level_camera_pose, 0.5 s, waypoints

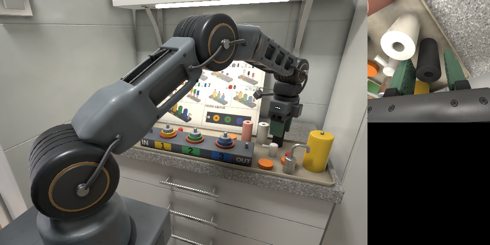R 306 301 616, 0 100 0, 72 0 70, 45. Camera 364, -1 40 91, 100 2 0
R577575404500600500572500570045

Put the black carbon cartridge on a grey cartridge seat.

R577576404500600500572500569039
